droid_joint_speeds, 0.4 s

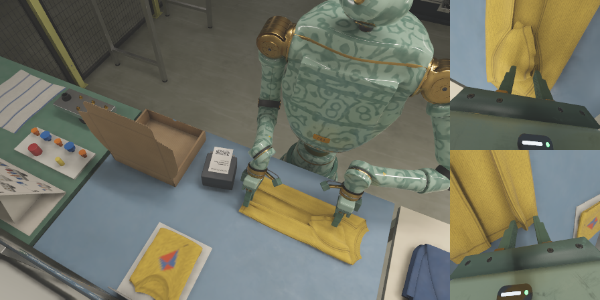R joints -3 1 -15 116 143 96 76, 407 -164 33, 48 1 -88, 88 -2 48, 34. L joints 23 36 -62 123 49 -109 11, 345 145 39, 37 0 -93, -93 2 -37, 36. Torso joints 406. Base. Camera 854 -15 1060, -49 -26 -83, -43 90 -3

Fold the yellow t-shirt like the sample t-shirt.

[0.25, 0.10, -0.06, -0.12, -0.11, 0.75, -0.27, 0.69, 0.16, -0.05, 0.07, -0.17, 0.68, -0.23, 0.02, 0.67, 0.001, 0.000, 0.000, 0.000]
